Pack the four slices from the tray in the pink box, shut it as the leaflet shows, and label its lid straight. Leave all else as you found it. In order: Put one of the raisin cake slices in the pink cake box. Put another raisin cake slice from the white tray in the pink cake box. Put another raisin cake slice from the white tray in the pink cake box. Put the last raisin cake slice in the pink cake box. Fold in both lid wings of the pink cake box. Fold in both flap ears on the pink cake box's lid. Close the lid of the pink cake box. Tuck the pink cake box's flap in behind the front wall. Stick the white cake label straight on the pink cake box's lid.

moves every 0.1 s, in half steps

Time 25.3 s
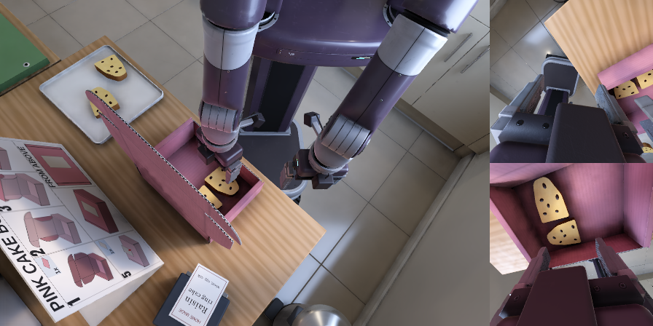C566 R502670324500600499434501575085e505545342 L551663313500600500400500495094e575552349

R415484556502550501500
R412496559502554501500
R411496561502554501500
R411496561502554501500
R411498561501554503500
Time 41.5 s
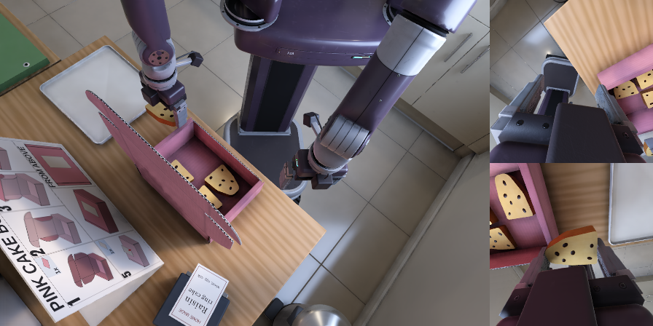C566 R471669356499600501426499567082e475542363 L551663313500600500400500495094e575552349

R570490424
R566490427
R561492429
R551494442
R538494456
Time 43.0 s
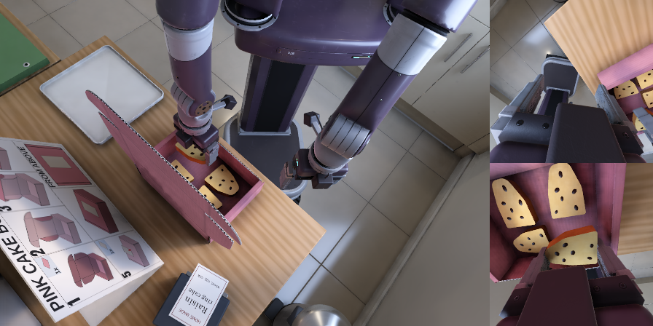C566 R488677337500600500426500568082e492550345 L551663313500600500400500495094e575552349

R501570503
R501558503
R502546501
R502536501498500499514
R502518501500500500509
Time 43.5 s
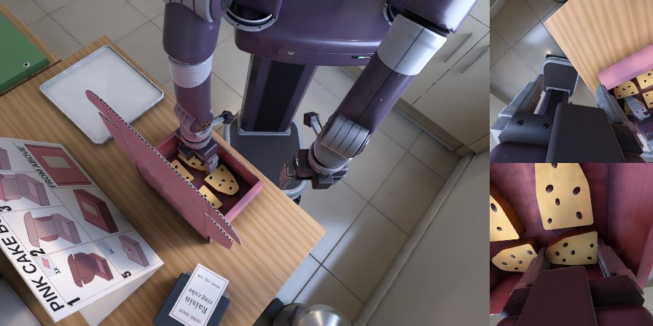C566 R488694337501600500426500568094e492567345 L551663313500600500400500495094e575552349

R501504503
hold
hold
hold
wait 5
R503476503 L519496493494500504491
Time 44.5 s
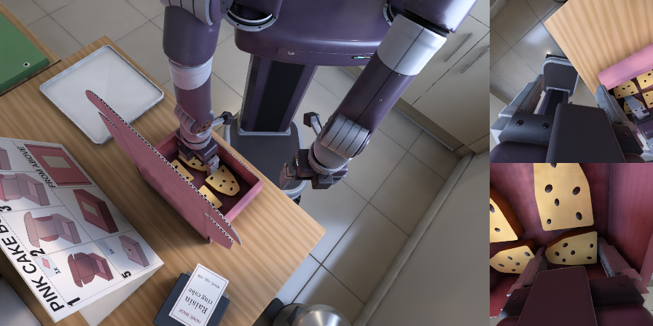C566 R488694337500600500426500568091e492567345 L551663313500600500400500495094e575552349

R501450503 L537492482486498507476
R502426501 L555488475480498511500
R502412501497498501488 L566486471475498511485
R504404495495496502500 L570484470474498510500
R507406485491492505469 L571484473473498507493
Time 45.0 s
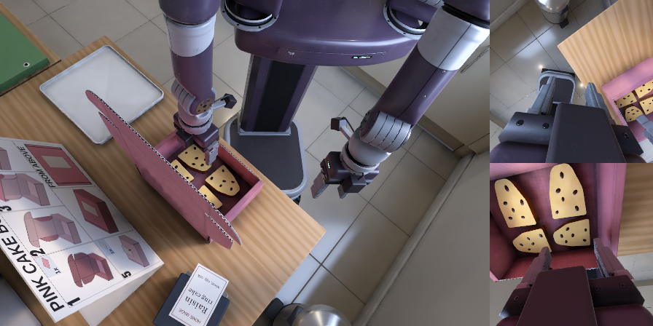C566 R489674336500600498425501567079e494548348 L565661305491598482401490495055e586546350

R511434466483484508500 L571486475472498505500
R514462449473478512500 L567486478472496503500
R517476448470476513500 L566486481475496502500
R521478453471476511500 L566484486476496500500
R520480456474480510500 L560486488477498498500
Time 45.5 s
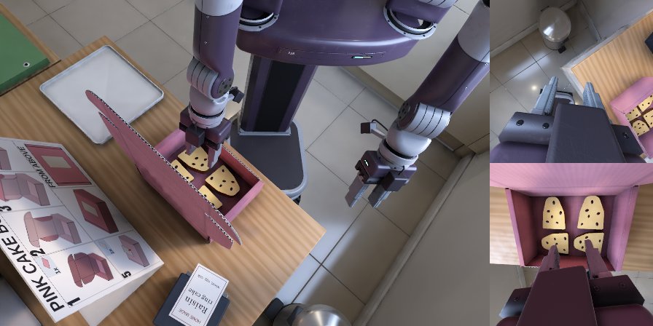C566 R492664326493597478415505553048e505543364 L580658300488591461401485495048e597543353

R517482464479484508500 L546490490482498496500
R511486472484488506500 L536494494488498497500
R508488477486490507500 L530494496490496498500
R513488477485490504500 L529494498487496499500
R517486477485488504500 L528492497487498499500
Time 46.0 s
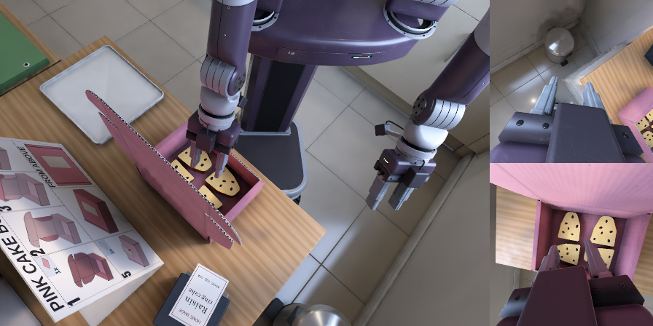C566 R496660316489591460408506539048e510547372 L592655298491584447401486495048e602543354

R517486477483488503500 L524492500489500500500
R517486477483488503500 L530494501488498497500
R517488477485490504500 L533492500487496494500
R517488477485490504500 L534492498487496494500
R520486476484488506500 L535492500486496496500
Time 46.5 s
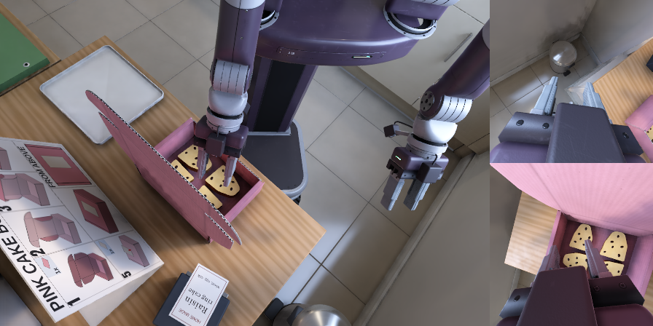C566 R500657309491584446404508528048e511547372 L600654297495578438401489494048e606543355

R529480465476482509500 L549488503481496494500
R540474450466478511500 L566484504474494488500
R546472446462476511500 L574482505471492487500
R549472450464476512500 L573482509472492485500
R542474460469480510500 L560484508478492486500
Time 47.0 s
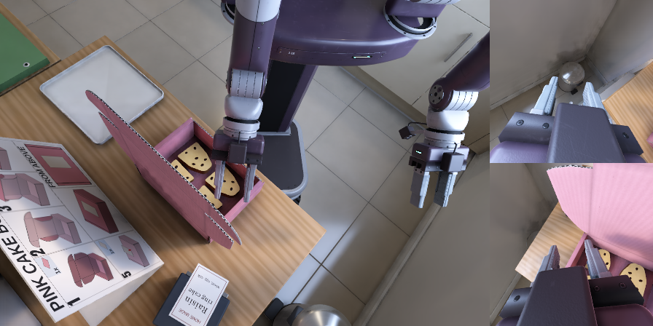C566 R510651297495565424400503508048e514551370 L617650298505563422400496491048e614546356

R531480470475484506500 L545488507483492488500
R516490485486490502500e501488435 L524492506490496493500e501520562
Re499478425
R499498502
L501498503
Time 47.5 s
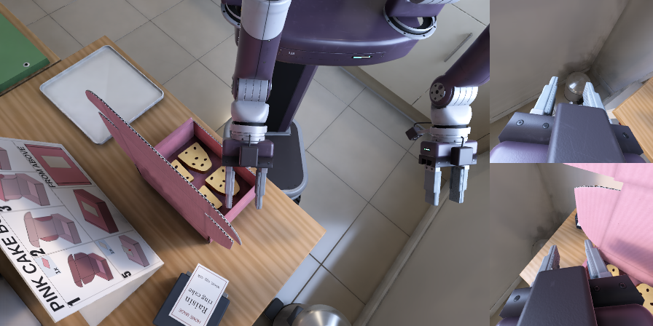C566 R515648293500556417400500500048e515549360 L623648298511556418401501488048e615549363

hold
hold
hold
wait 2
R499500502 L499498502
R497500501
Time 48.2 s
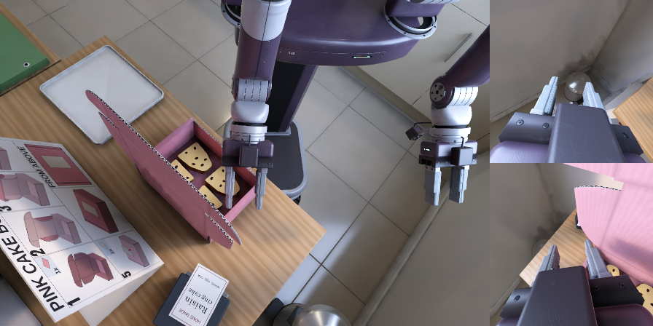C566 R515648293500556417400500500048e515550360 L623648298511556418401501488048e615549363

L498496504
hold
L501498503
hold
hold
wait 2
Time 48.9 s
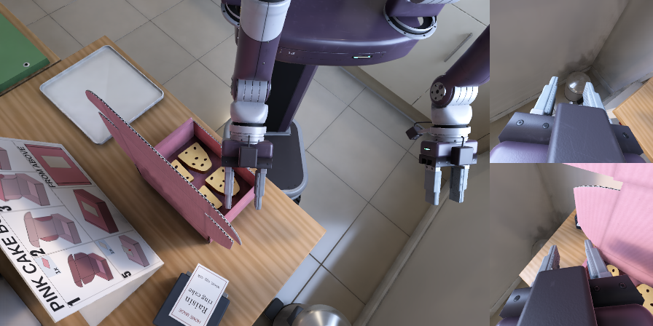C566 R514648293500556417400500500048e515550360 L623648299511556418401501488048e615549363

B499500498
B497502490
B495505479
B492507467
B489509457
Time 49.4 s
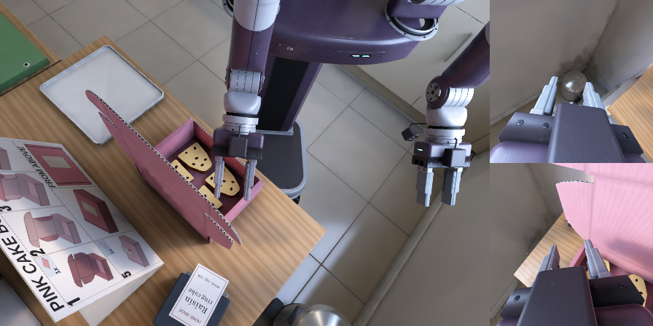C566 R507648299494556417400500508048e513550365 L616648297504556417400501495048e614549362

B487512447
B485514439
R502498501 B483515432
B482516427
B481517423
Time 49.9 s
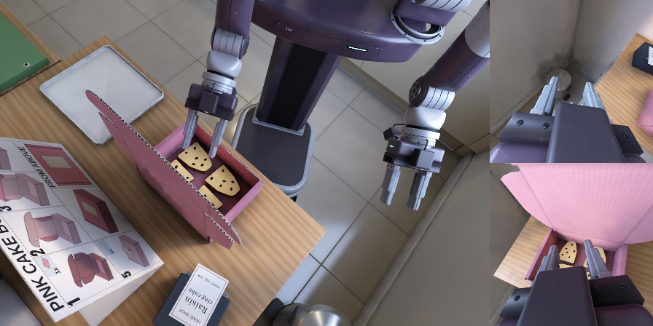C566 R490648322476556421404500529048e511550386 L596648296487556418401501517048e607549360

B481518421
B481518421
B481517423
B482516426
B483515431
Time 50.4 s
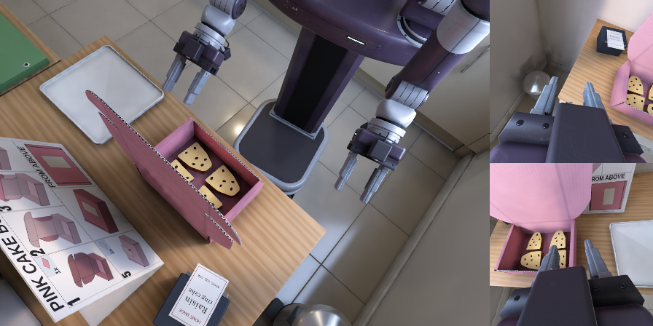C566 R475648359452556432418500558048e514550412 L568648302462556426412501547048e599549359

B484514437
B486512445
B489510455
B492508466
B494505477
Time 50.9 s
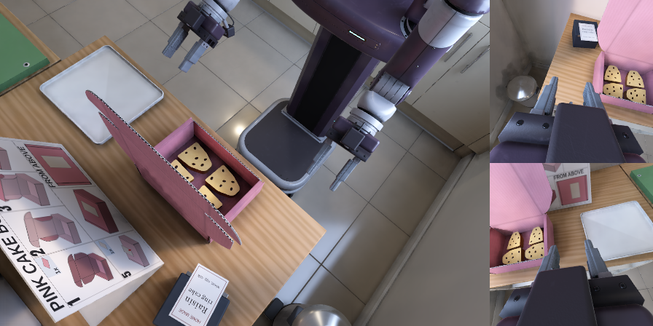C566 R473648381441556441429500571048e520550428 L554648309450556434421501561048e594549360

B497502488
hold
hold
hold
hold
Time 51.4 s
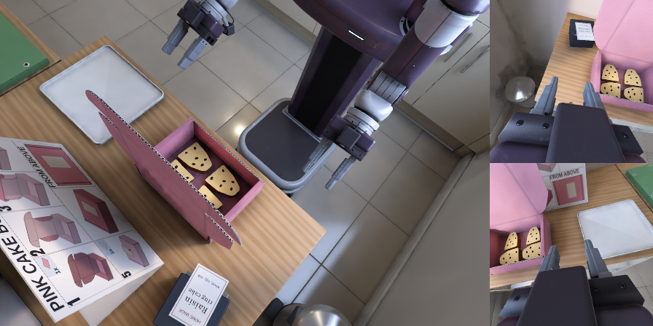C566 R472648383441556442430500572048e521550430 L552648309449556435422501562048e593549360

hold
hold
hold
R489492482500488500500 L482492485499512502500
R475484458497476501504 L462484472499524502504
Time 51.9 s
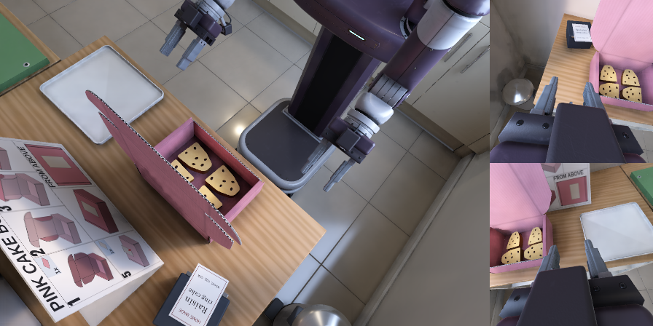C566 R471648381443556440428500569048e520550430 L551648308446555436424501565048e593549359

R466478445497470501500 L449478462499530502500
R462476439497466501500 L443476457500534504500
R462474439496464500500 L444476455500536504500
R462474439496464500504 L446476456499538502504
R462474439497464501500 L446474456498538504500
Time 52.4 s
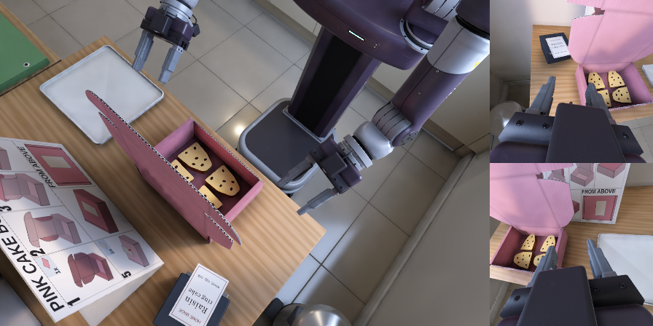C566 R460641363466553423409501541056e510551428 L534641295427554458450500587056e594550349

R462474439497464503500 L445474457498536504500
R463474441495464502500 L445474457498536504500
R463474441496464500505 L445474457498536504505
R462474439496464500500 L446476456498536504500
R465478438497466501500 L445480457498536504500
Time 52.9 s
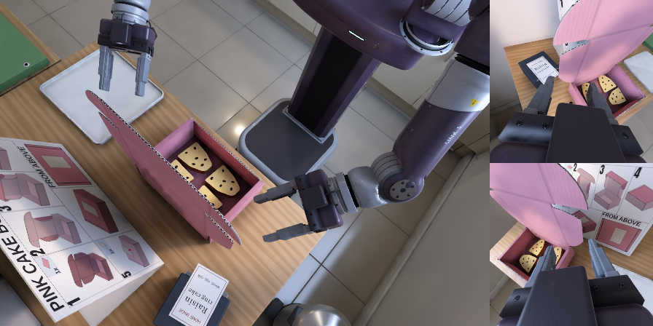C566 R450635346493551414400501509061e497556423 L519635283416551484482500598061e591555336

R473490437497472501500 L443492465499528502500
R482502437497480501500 L441502475499520502500
R492514439497488501500 L440512486499512502500
R499520445 L443522494499506502500
R504522451 L450524499
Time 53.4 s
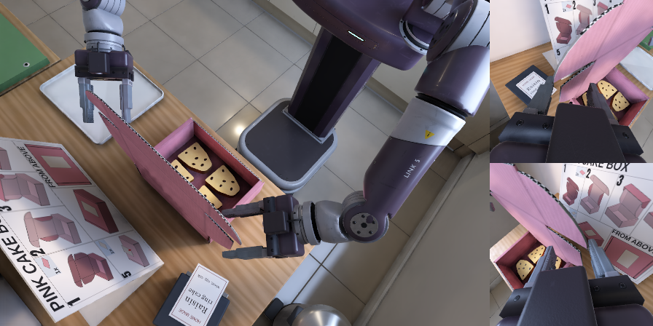C566 R446639330504551414400500495061e490569414 L503639278414551497496500600061e583568329

R505520460 L458520501
R504512477 L476510500
L493502501
R504498502
hold
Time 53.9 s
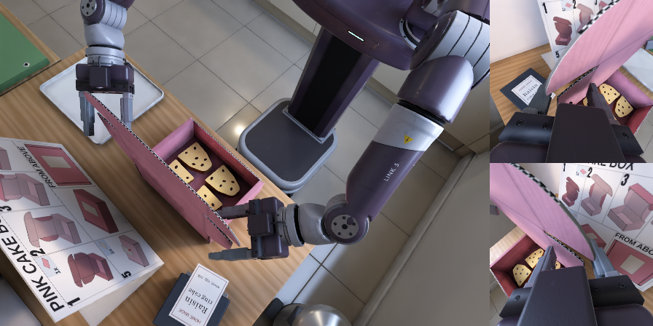C566 R446641326504550414400500496061e490573411 L499641278414550496496500600061e580573328

hold
hold
R509496513502510501480 L512496512500490500480
R522494525504520502500 L522492523499480497500
R531490529504526502500 L525490531498472495500
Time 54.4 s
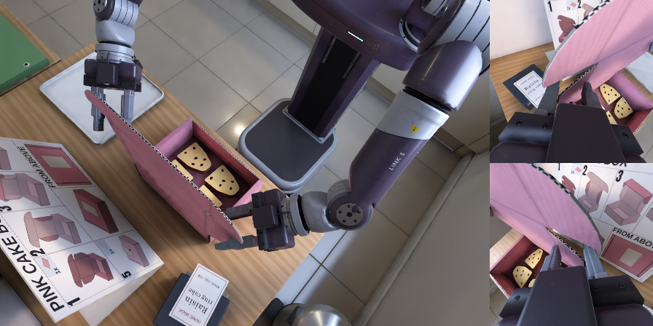C566 R449641329495551414400499506042e493568412 L502641280415551487486501599042e581568331

R533492524505530502490 L519490535499468493486
R533494515506532501490 L511494534501468494500
R531496505507532499490 L504496530501468494490
R529498500507532499489 L499498526502468495493
R526496496505532498490 L496496523502468495500
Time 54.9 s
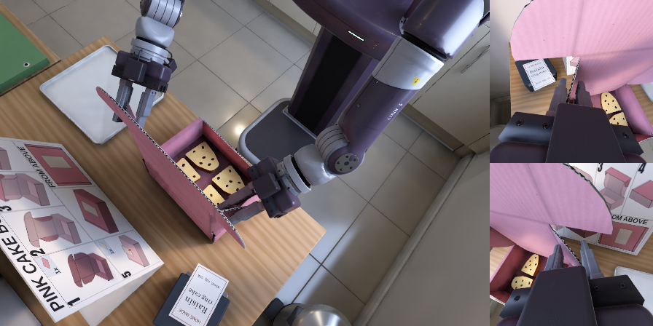C566 R456640331470556422406498535033e506559412 L504640287425555464457501590019e579558344

R522494495503532497500 L495494520502466495500
R518494495503532497490 L494494517502466495500
R515494496503528497490 L493494515502472496500
R511494494502522496500 L493494510503478499495
R510494493501520498503 L492494507503480499500
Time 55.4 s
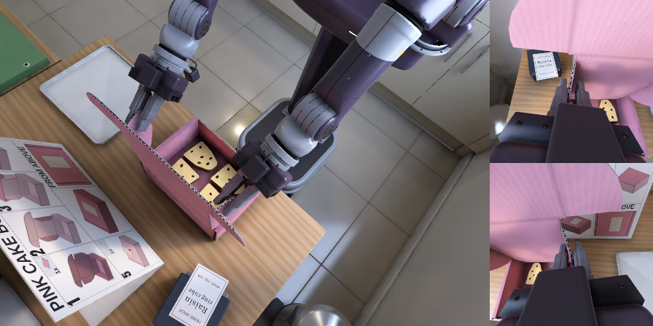C566 R459639330454559434418500557015e517561412 L503639290438559447435500576017e577559354

R510494492501520498500 L492494507503478499500
R508494493502522496500 L492496507503478499500
R505496498503516499500 L496498505501484498500
hold
hold
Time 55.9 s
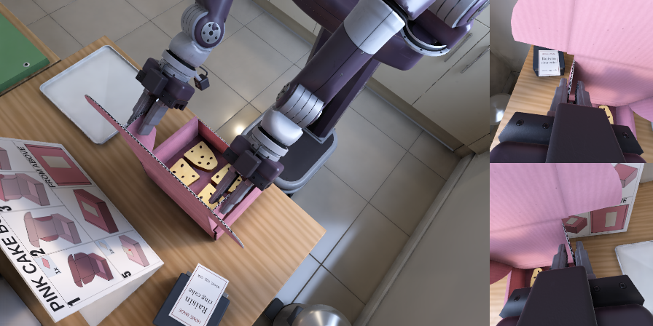C566 R460639329446560441426500567018e519558407 L501639291446560441426500567017e573557357

R501496503500500500496 L503494503500500500497
hold
hold
hold
hold
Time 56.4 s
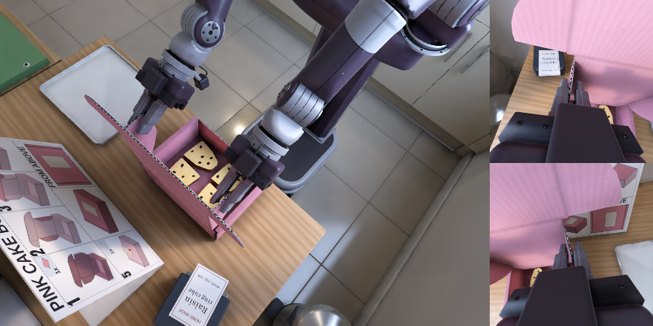C566 R460639329447560441426500567015e519558407 L501639291446560441426500567015e573557357

R501496503500500500486 L501498503500500500485
hold
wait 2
R502498501498502499500
hold
hold
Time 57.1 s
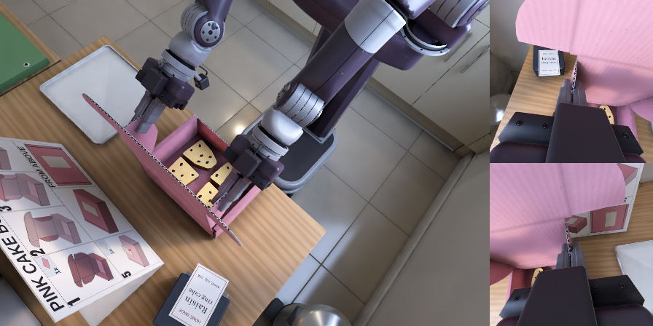C566 R460639329447561441426500567007e519558407 L501639291446560441426500567007e573557357

hold
hold
R501496503
R503496503 L504496502
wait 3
R508500512492500507500 L509500509493498506500
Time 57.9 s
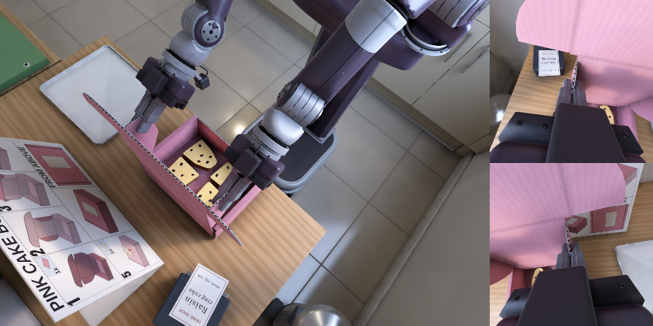C566 R460639329446560441426500567007e519557407 L501639291446560441426500567007e573557357

R514504522485500513500 L516502518485498513500
R522506530478500519500e524536530 L523506528478498519500e505512509
R525510533475500522500 L525508531477498522500
R525516531475500522500 L525514531477498522500
R524518529475502522500 L524516529475498522500
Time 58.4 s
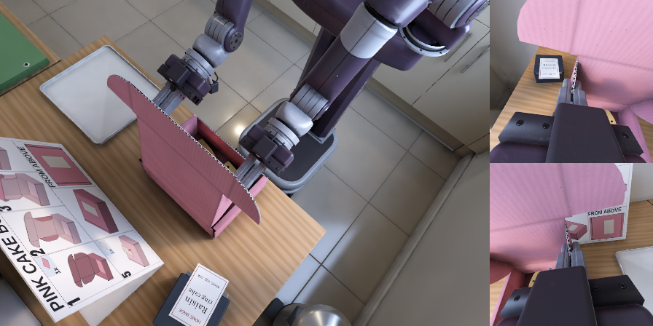C566 R466641336438535430425500566007e524566414 L507641299438535430425500566007e574562360

R524522529474502523500 L525520527474500523500
R524526529475502522500 L523524526475502522500
R523530528483502514500e494542480 L523528526483502514500
R522534525490500507500e492530474 L522532525491500509500
R520540524494500504500 L521536522496500505500
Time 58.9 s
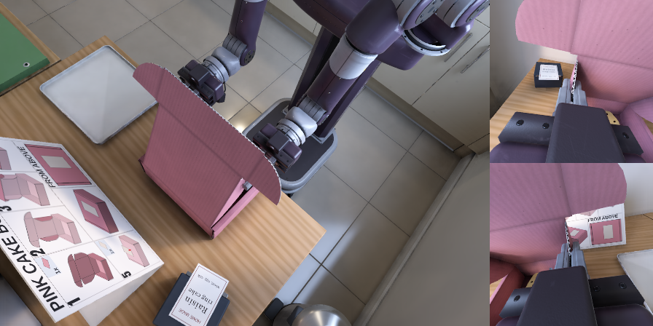C566 R472647343434513426425500566007e524577411 L513647305433513427426500567007e572575361

R518544523497502503500 L519540522497500503500
R513544519497502503500 L516540518494500504500
R511546518497502503500 L515542516494500504500
R512548517496502505500 L513544515497500503500
R510548516496502505500 L512544512497500503500
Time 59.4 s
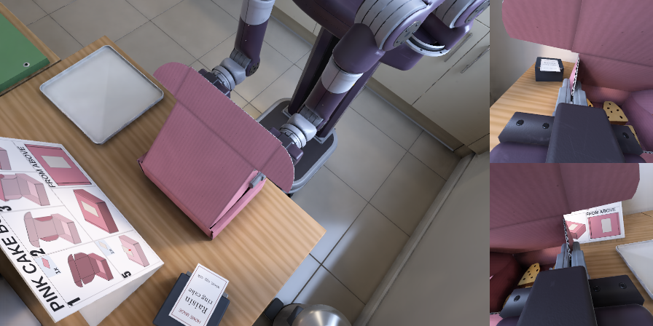C566 R477658348433505426426500567008e525589409 L518658310433505426426500568007e571587361

R509548513496502505500 L510544511496500505500
R508548510497502503500 L509544509496500505500
R505540509497502501500 L506538507
R502530505499500502514 L503528503499500502515
R501518503500500500509e495516487 L502516501500500500509
